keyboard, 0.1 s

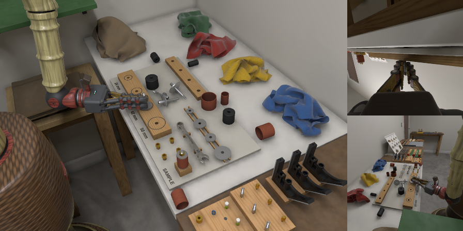R -150 644 753, 100 6 -7, 7 0 100, 8. Base. Camera 705, -5 69 72, 100 7 0

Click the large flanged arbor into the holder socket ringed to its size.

> z17
